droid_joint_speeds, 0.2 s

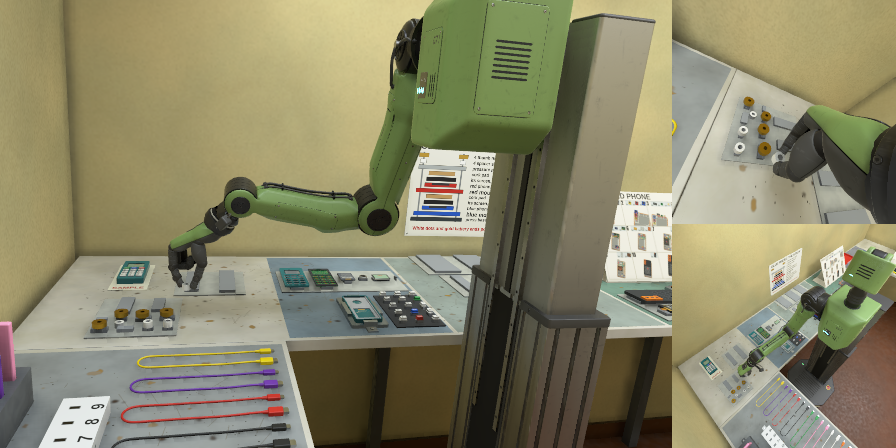R joints 3 16 96 -64 25, 509 -286 88, 2 -1 -100, 93 -36 2, 5, tips 15 32 125, 16 60 125, 6 44 69, -10 41 61. Torso joints 825. Base. Camera 424 767 478, -21 -95 -23, -98 19 7

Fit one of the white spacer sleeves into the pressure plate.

[-0.63, 0.06, 0.84, -0.24, 0.09, 1.00, 0.000, 0.006, 0.000, 0.000, 0.000, 0.000, 0.000, 0.000, -0.005, 0.000, 0.000, 0.000, 0.000, 0.000, 0.000, 0.00]
